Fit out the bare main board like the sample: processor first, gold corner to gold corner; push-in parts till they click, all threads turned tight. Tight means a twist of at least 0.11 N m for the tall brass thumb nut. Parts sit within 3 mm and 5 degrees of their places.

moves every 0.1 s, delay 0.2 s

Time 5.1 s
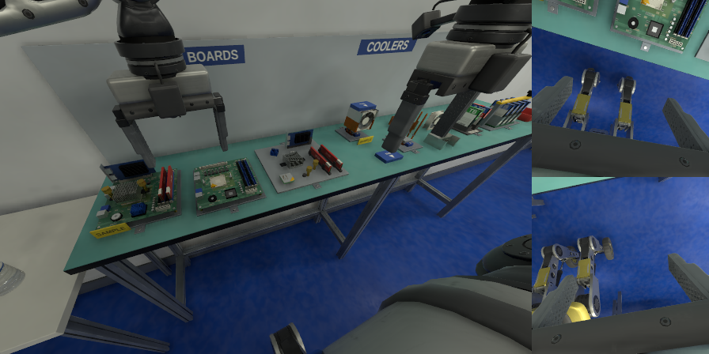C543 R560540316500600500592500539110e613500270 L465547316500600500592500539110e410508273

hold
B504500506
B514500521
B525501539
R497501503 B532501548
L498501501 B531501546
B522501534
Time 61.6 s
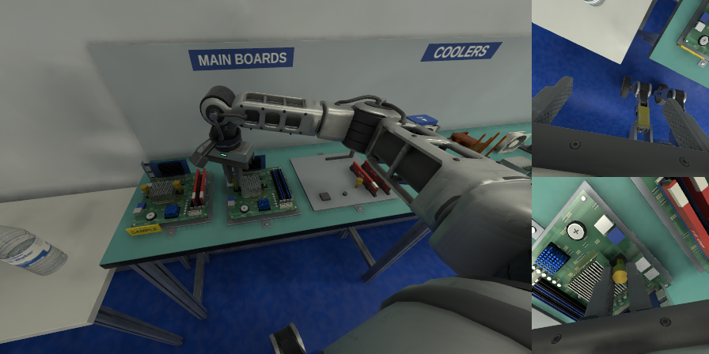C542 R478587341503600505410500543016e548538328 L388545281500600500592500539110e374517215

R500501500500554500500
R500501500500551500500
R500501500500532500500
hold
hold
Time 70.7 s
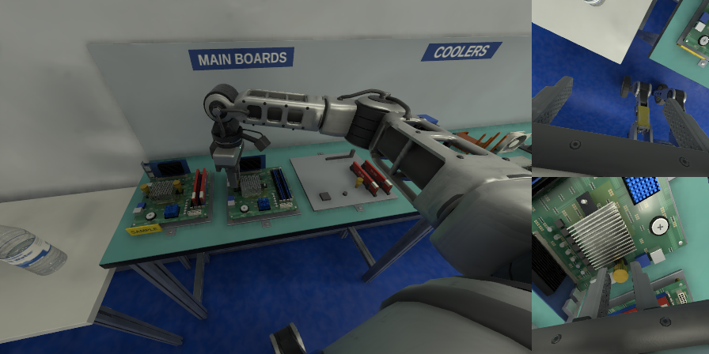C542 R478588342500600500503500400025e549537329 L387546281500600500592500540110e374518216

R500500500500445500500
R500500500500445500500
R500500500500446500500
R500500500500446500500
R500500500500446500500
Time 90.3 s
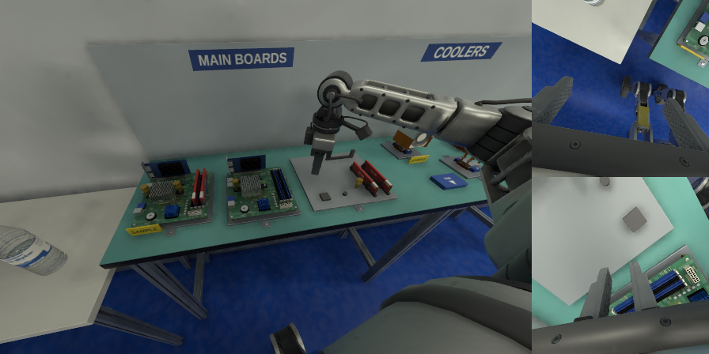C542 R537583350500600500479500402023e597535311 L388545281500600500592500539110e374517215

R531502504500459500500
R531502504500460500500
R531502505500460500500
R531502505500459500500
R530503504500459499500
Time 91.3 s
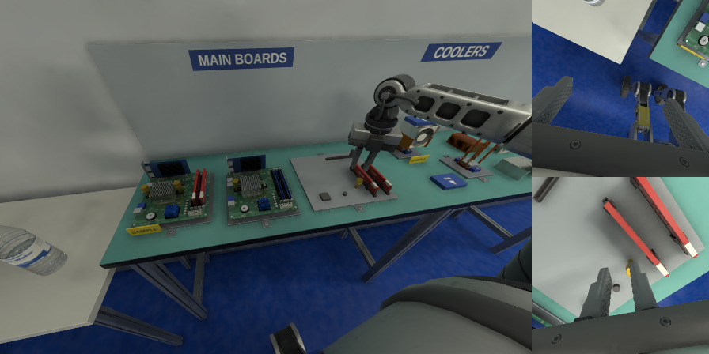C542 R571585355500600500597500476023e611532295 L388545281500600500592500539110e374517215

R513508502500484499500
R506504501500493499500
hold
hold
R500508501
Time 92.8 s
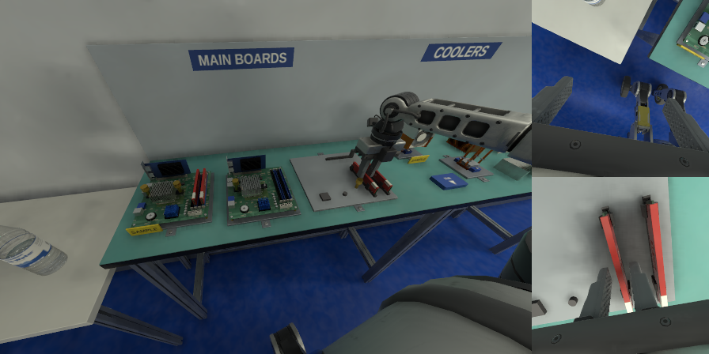C542 R579595357500600500598500518014e613533294 L388545281500600500592500539110e374517215

hold
hold
R500493500
R500486500
R499481500
R496479500
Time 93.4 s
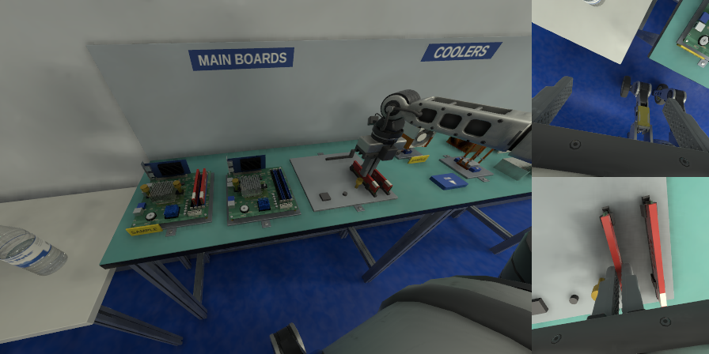C542 R579593357500600500598500518006e613533293 L388545281500600500592500539110e374517215

R483478498
R468479497
R457487495e489499518
R451496495e485500521
R449501495e482501523
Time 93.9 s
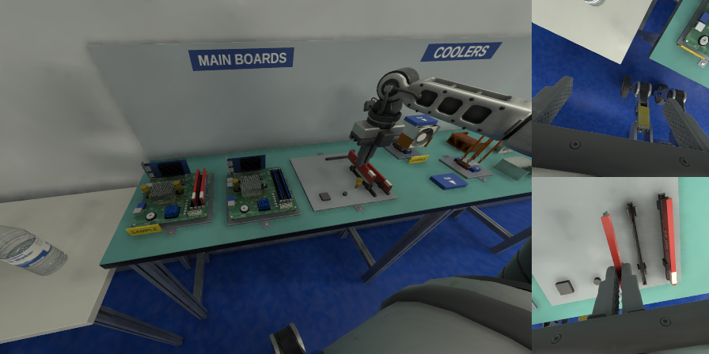C542 R569582356500600500598500518006e611532296 L388545281500600500592500539110e374517215

R449503495e478505524
R449503495e475505525
R449504494
R449503495
R449503495
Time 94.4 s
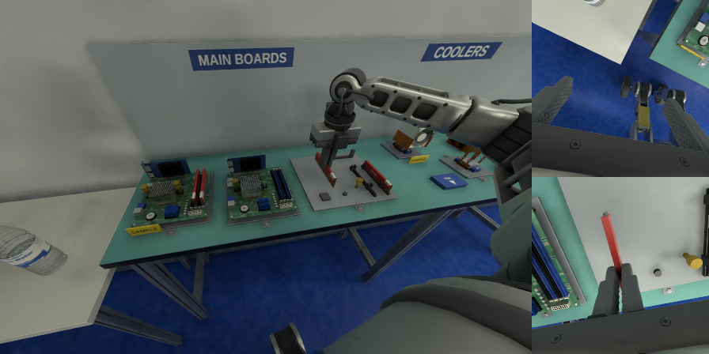C542 R540582353501600500598499518006e600534309 L388545281500600500592500539110e374517215

R450504495
R453505495
R464508496
R477510498
R489507499
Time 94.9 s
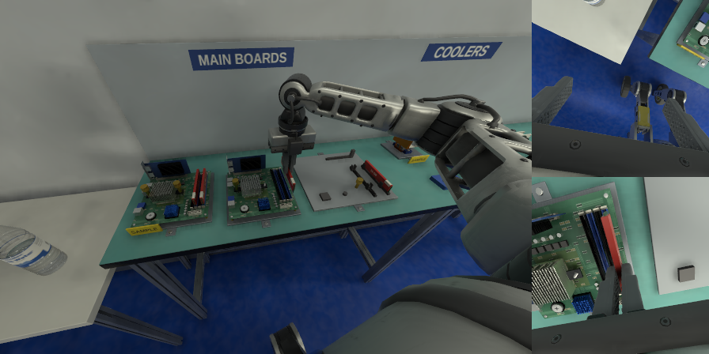C542 R513585350501600500598499518006e581536321 L388545281500600500592500539110e374517215

hold
hold
hold
R501502499504500501500
R501504498507500502500
R501506499505499501500
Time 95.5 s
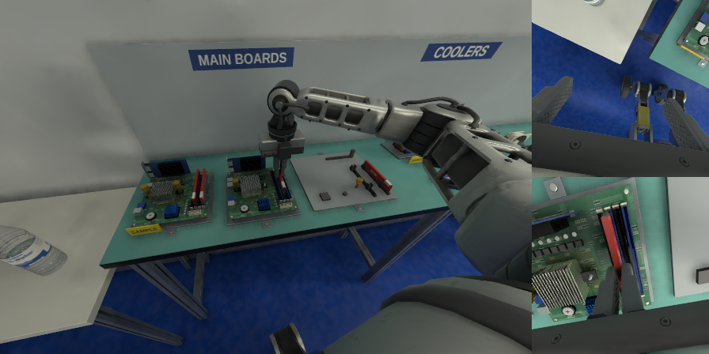C542 R509587349500600500598500518006e576538323 L388545281500600500592500539110e374517215

R500506500
R500504499500500500500
R501503498
R501506498
R501510498
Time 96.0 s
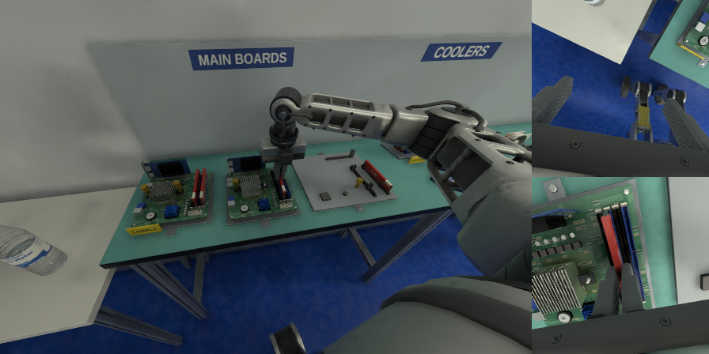C542 R509590349499600507598500518006e578539322 L388545281500600500592500539110e374517215

R502513499497500499500
R503516499495500499500
R503520499494500498500
R504523499494500497500
R504523499
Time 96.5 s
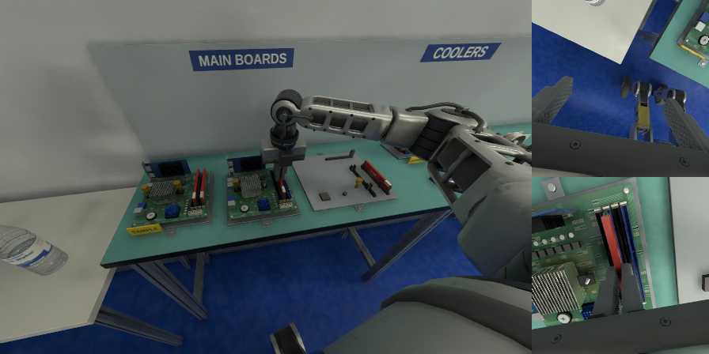C542 R509591349498600506598501518005e579540323 L388545281500600500592500539110e374517216

R504521498497500498500
R503514499
R502508499
R501502500
R500498500
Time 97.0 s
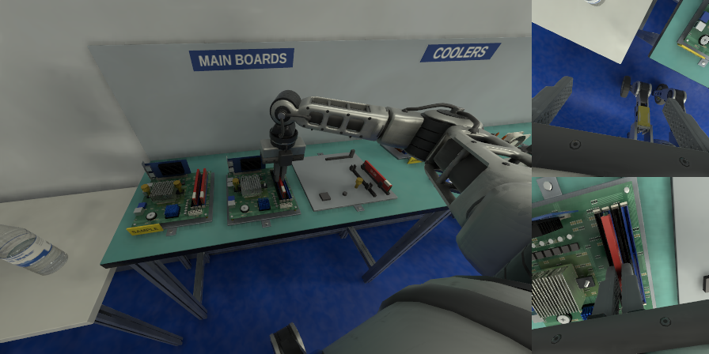C542 R509592350498600502598501518006e578540323 L388545281500600500592500539110e374517216

R500497500
hold
hold
R500500500500500500500
hold
hold
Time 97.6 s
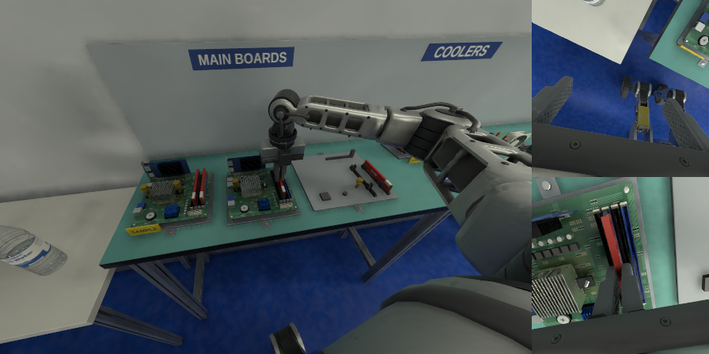C542 R509592350500600501598500518006e577541323 L388546281500600500592500540110e374518216

hold
R500500500500500500510
R500500500500500500504
hold
hold
R500499500
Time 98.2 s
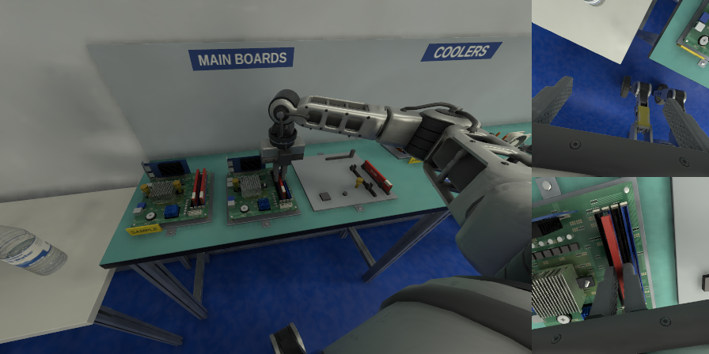C542 R509592349499600501598500518009e577540323 L388545281500600500592500539110e374517215

R501491500499500500500
R504481500
R519480500
R536486500
R548494500
R551499500499500499525
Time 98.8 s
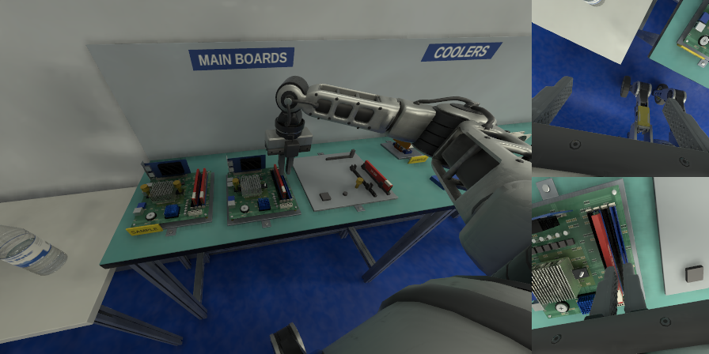C542 R515584349499600501598500518009e580537322 L388545281500600500592500539110e374517215

R552501500
R552502500500499500500
R553503500
R553502500
R552503500
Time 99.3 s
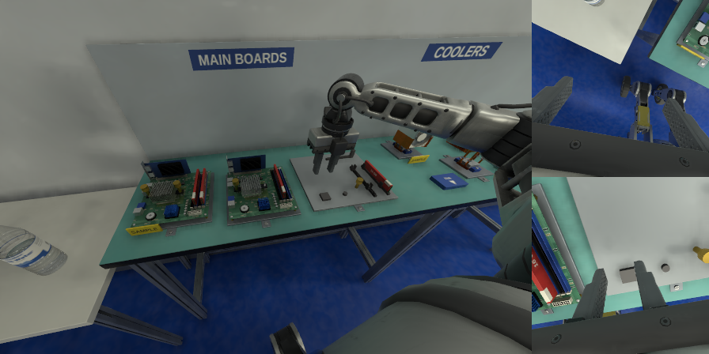C542 R544584349500600500598500519034e600535308 L388545281500600500592500539110e374517215

R550505500
R540507500
R527509500
R514507501
R505503500
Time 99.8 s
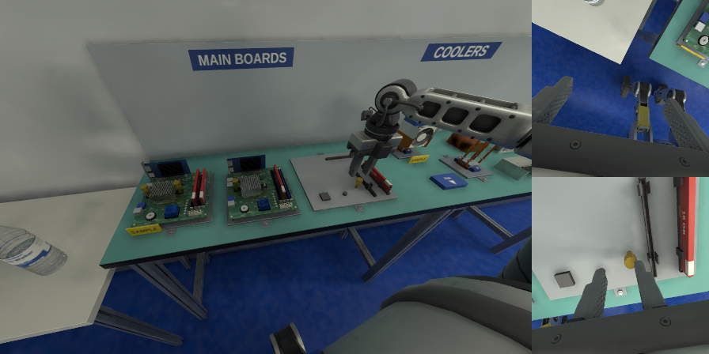C542 R569587349499600500598501519034e613532293 L388545281500600500592500539110e374517215

hold
hold
R499509501
R499517501
R499516500
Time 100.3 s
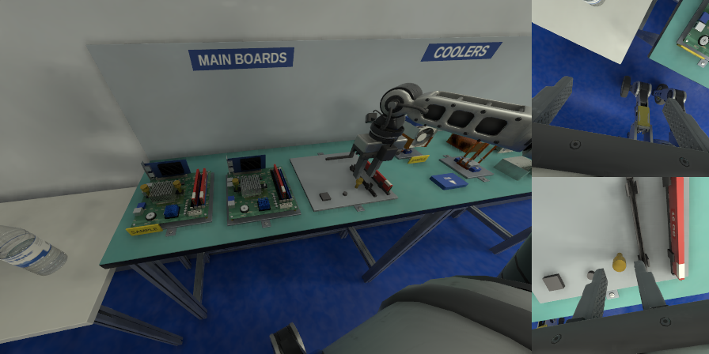C542 R572588349500600500598500519034e614531291 L388545281500600500592500539110e374517215

R499510500
R500504500
hold
hold
R500500500500500500493
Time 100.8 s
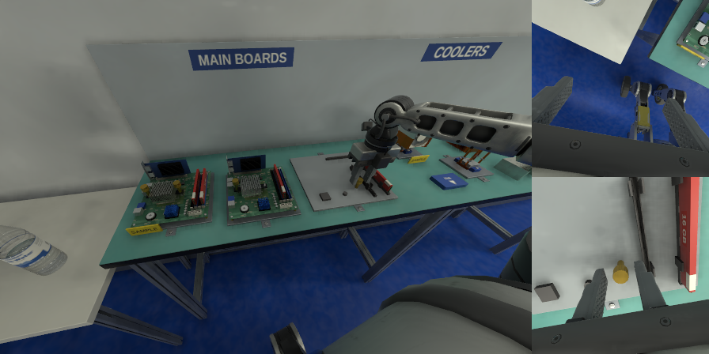C542 R571595349500600500598500519034e614532291 L388545281500600500592500539110e374517215

hold
R500500500500500500493
hold
R500500500500500500493
hold
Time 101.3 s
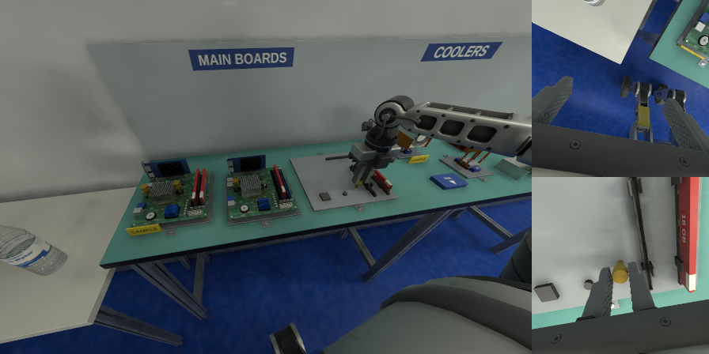C542 R571595349500600500598500519020e614532291 L388545281500600500592500539110e374517215

R500500500500500500493
hold
hold
R500500500500500500504
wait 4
R494490500500498500500
R487481499500495500500
R472481498500489500500
R457486497500484500500
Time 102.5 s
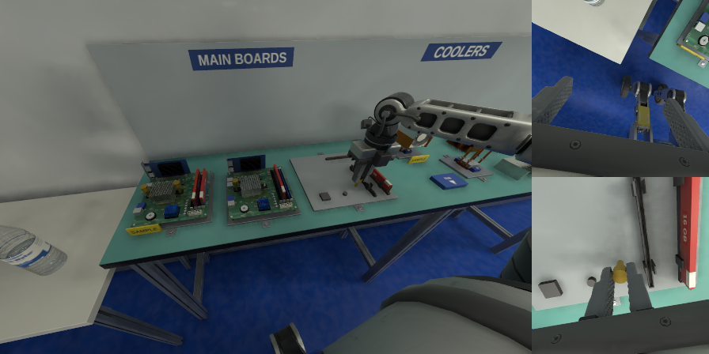C542 R570592349500600500598500521016e614532292 L388545281500600500592500539110e374517215

R451490498500483500500
R450492497500485500500e477503529
R450493497500486500500
R450492497500485500500
R449493497500485501500
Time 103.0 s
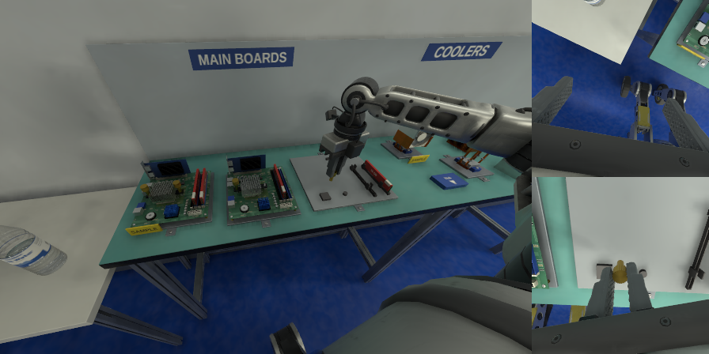C542 R545586349500600500588500547016e605535304 L388546281500600500592500540110e374518216

R450493497500486501500
R450493497500486500500
R450493497500485500500
R450495497500483500500
R453498497500483500500
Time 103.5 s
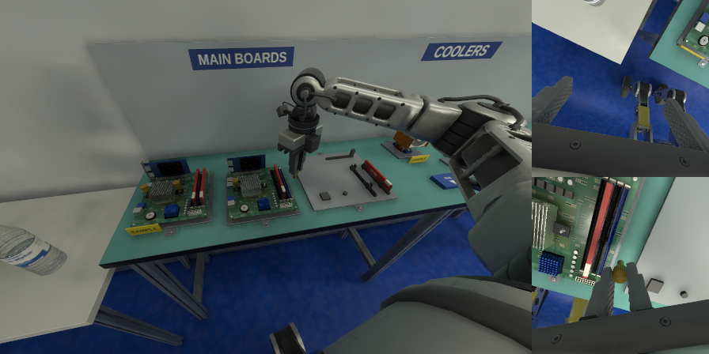C542 R517581347500600500571500570016e586537320 L387546281500600500592500540110e374518216

R465505498500487501500
R479510499500492501500
R491507499
R497502499501499500500
R500500500
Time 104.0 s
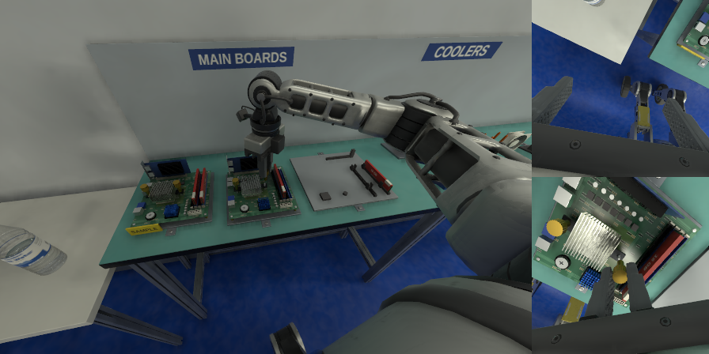C542 R498583346500600499553501585016e568538327 L388546281500600500592500540110e374518216

hold
hold
hold
R500501500500497500500
R500503500500494500500
R500504500500492500500
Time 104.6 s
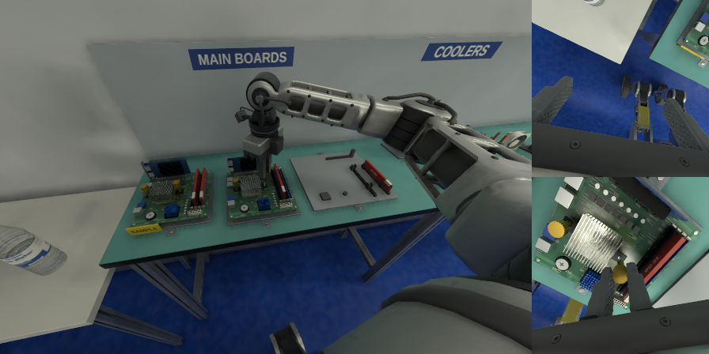C542 R498583346500600500552500585016e567538327 L387546281500600500592500540110e374518216

R500504500500492500500
R500505500500495500500
R500505500500497500500
R501506500
R500507500500504500500
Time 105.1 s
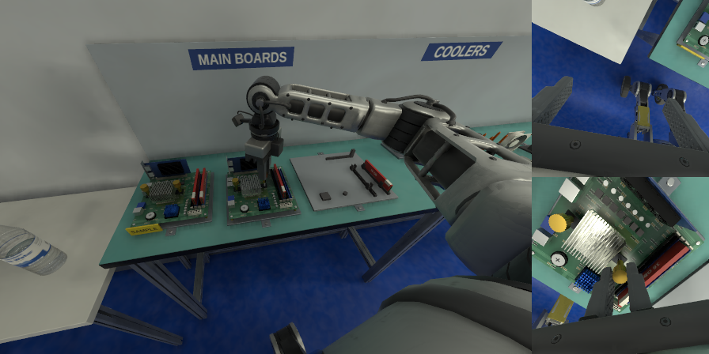C542 R498585346500600500542500591016e567539327 L387546281500600500592500540110e374518216

R500506500500523500500e500500500
R500502501500544500500e500499500
R500501501500553500500
R500501500500555500500
R500501500500555500500
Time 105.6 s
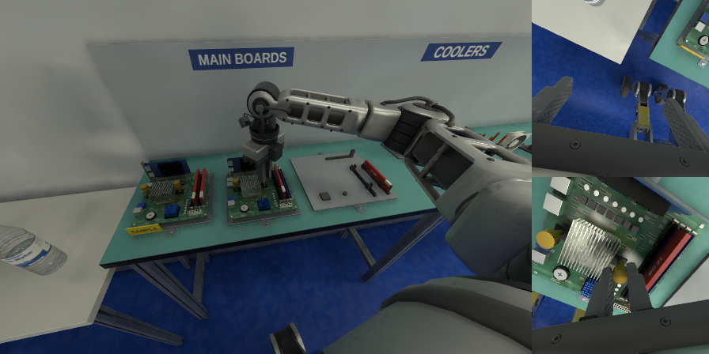C542 R498587346500600500569500573016e568539327 L387546281500600500592500540110e374518216

R500501500500555500500
R500501501500555500500
R500501501500555500500
R500501500500556500500
R500501500500556500500
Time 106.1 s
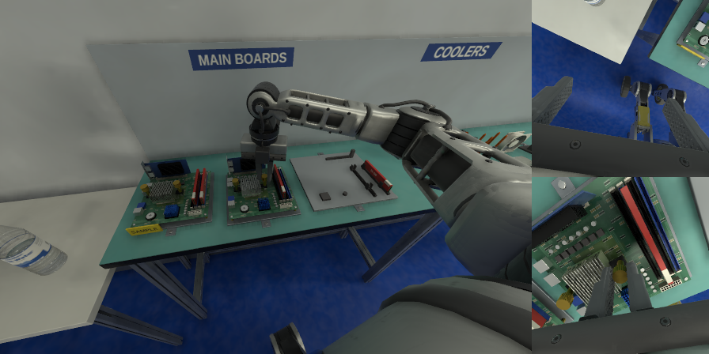C542 R498587345500600500598500478016e567540326 L388545281500600500592500539110e374517215

R500501500500555500500
R500501500500555500500
R500501500500555500500
R500501500500554500500
R500501500500554500500
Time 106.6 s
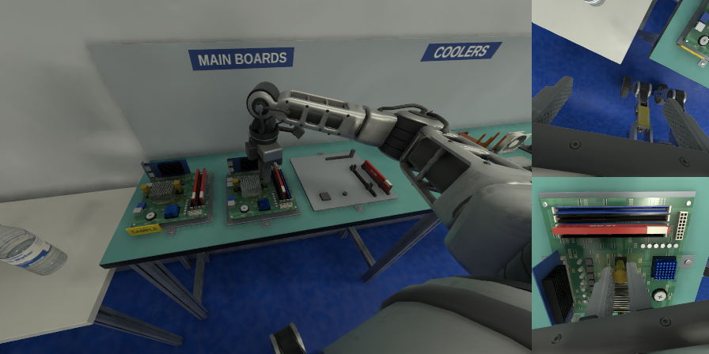C542 R498587345500600500529500404016e567542326 L388545281500600500592500539110e374517215

R500501500500555500500
R500501500500555500500
R500501500500554500500e500501500
R500501500500554500500
R500501500500555500500
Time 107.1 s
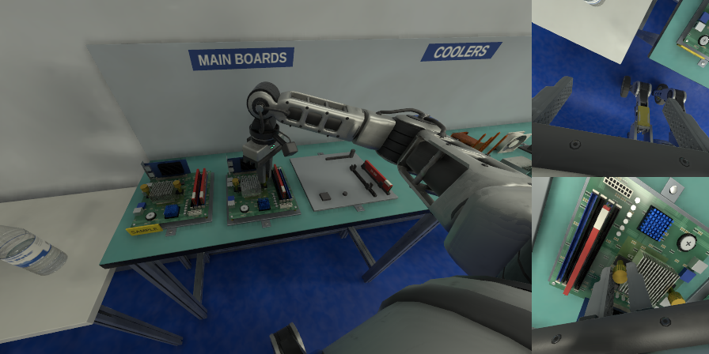C542 R498588346500600500432500427016e567545326 L387546281500600500592500540110e374518216

R500501500500555500500
R500501500500554500500
R500501500500554500500
R500501500500554500500
R500501501500554500500
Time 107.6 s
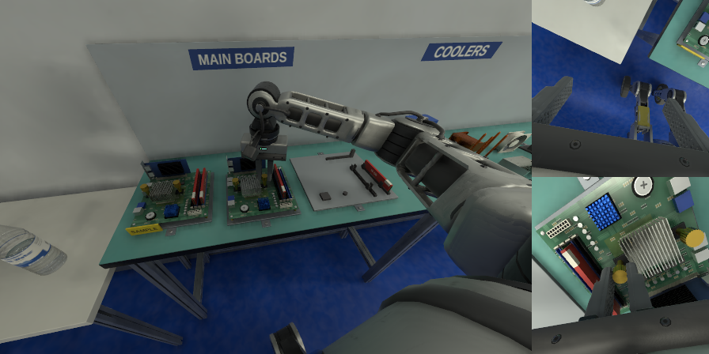C542 R498588346500600500402500521016e566546326 L387546281500600500592500540110e374518216

R500501501500555500500
R500501501500555500500
R500501500500551500500
R500501500500531500500
R500501500500511500500
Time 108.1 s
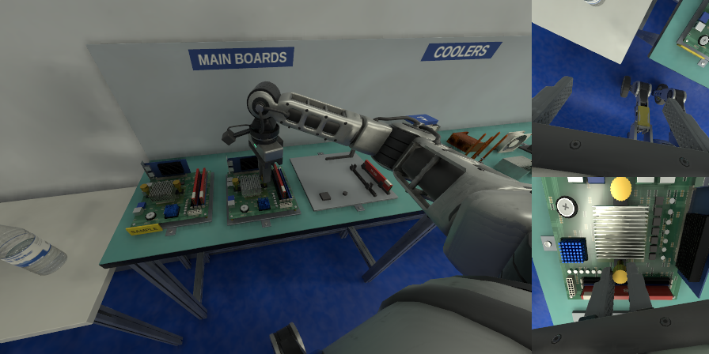C542 R498588346500600500469500595016e566549326 L387546281500600500592500540110e374518216

hold
hold
R500501501500476500510
R500501500500453500509
R500500500500446500500
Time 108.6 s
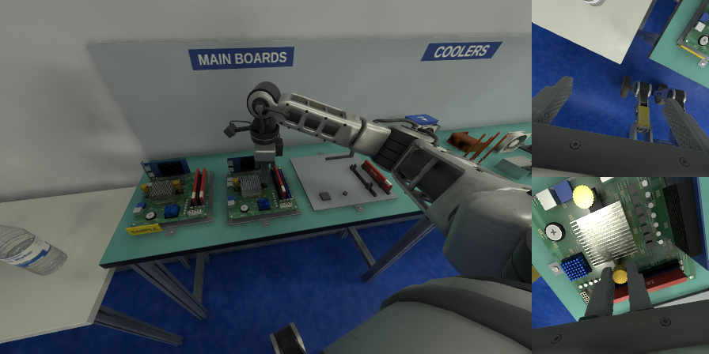C542 R498588346500600500497500600016e566549325 L387546281500600500592500540110e374518216

R500499500500446501500
R500500500500446500500
R500500500500445500500
R499500500500445500500
R500500500500446500500
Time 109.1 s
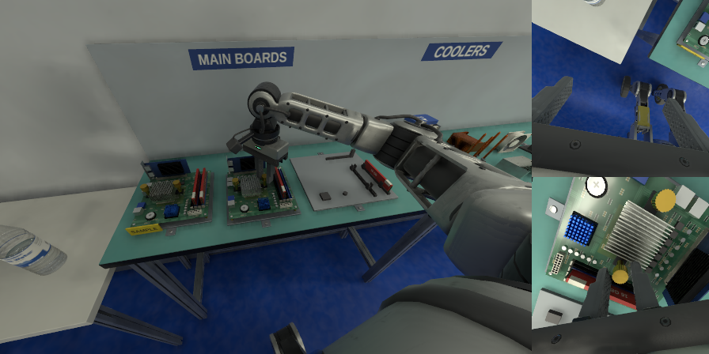C542 R498588346500600500416500554025e566547326 L388546281500600500592500540110e374518216

R500500500500446500500
R500500500500446501500
R500500500500446500500
R500500500501446500500
R500500500500446500500
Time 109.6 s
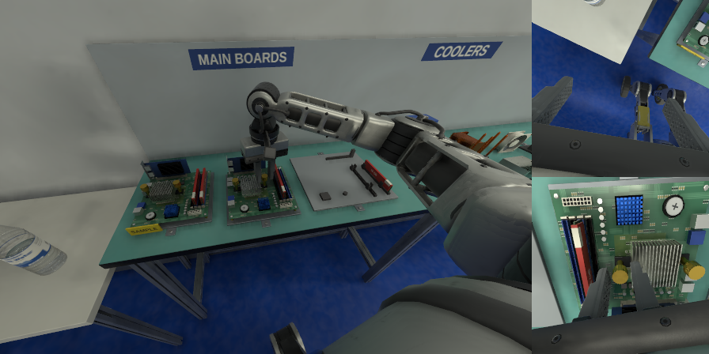C542 R498588345500600499411500455025e567545326 L387546281500600500592500540110e374518216

R500500500500446500500
R500500500500446500500
R500500500500446500500
R500499500500446500500
R500500500500445500500
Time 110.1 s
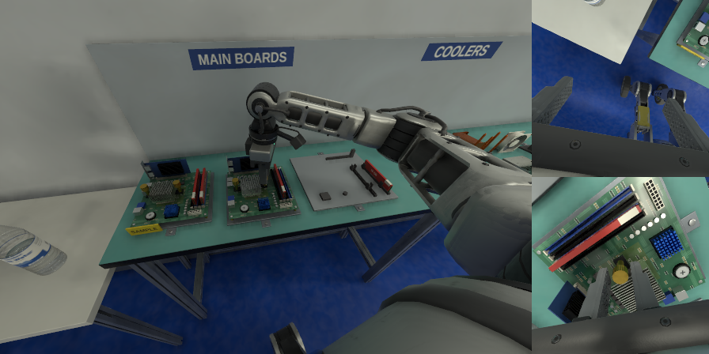C542 R498588345500600500493500400025e567543326 L387546281500600500592500540110e374518216

R500500500500445500500
R500500500500446500500
R500500501500446500500
R500500501500446500500
R500500500500446500500
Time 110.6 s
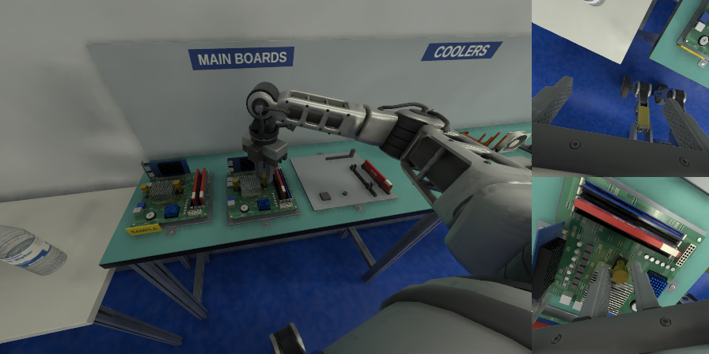C542 R498588345500600500583500444025e567542327 L387546281500600500592500540110e374518216

R500500500500446500500
R500500500500446500500
R500500500500446500500
R500500500500446500500
R500500500500453500493e502495500
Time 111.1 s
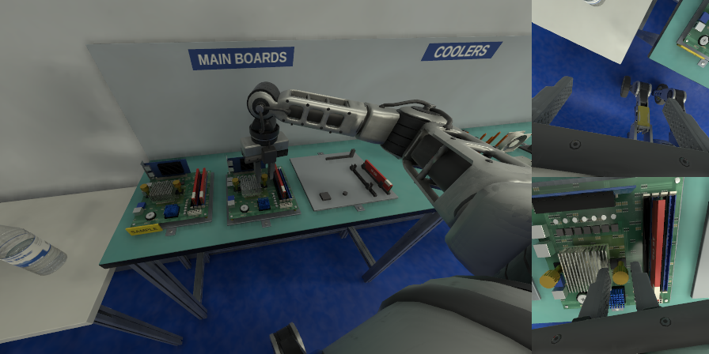C542 R498588346500600500591500542025e567541327 L387546281500600500592500540110e374518216

R500500500500492500500
R500500500500533500500
R500500500500551500493
R500500500500554500500
R500500500500554500500
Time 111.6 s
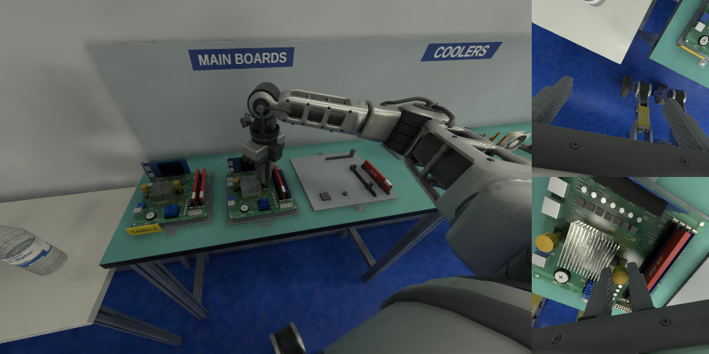C542 R498588346499600500571500570018e568540327 L387546281500600500592500540110e374518216

R500500500500555500500
R500500500500555500494
R500500500500554500500
R500500500500554500500
R500500500499555500500
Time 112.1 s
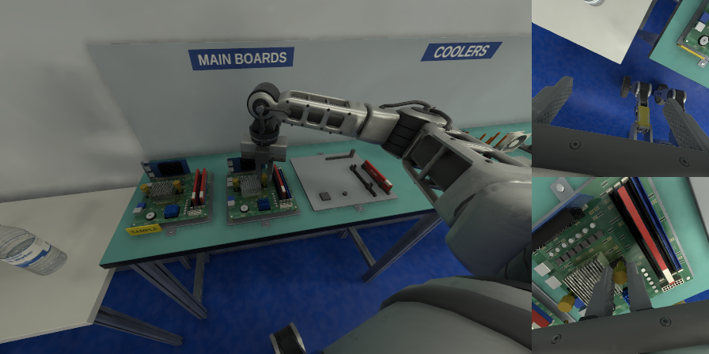C542 R498588346500600501597500474016e567541327 L387546281500600500592500540110e374518216

R500500500499555500500
R499500500500554500500
R499500500500554500500
R499500500500555500500
R499500500500555500500e500500500
